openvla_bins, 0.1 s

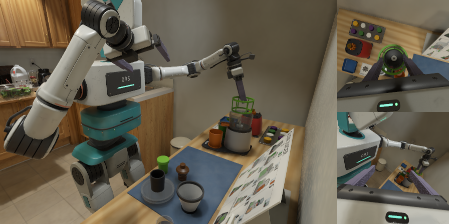R -70 -170 634, 28 10 96, 94 -22 -25, 128. L 388 -69 954, 32 92 23, -23 31 -92, 72. Base. Camera 531, 1 -95 -33

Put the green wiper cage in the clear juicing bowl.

128 128 128 128 128 128 255 128 135 130 128 128 128 151 128 128 128
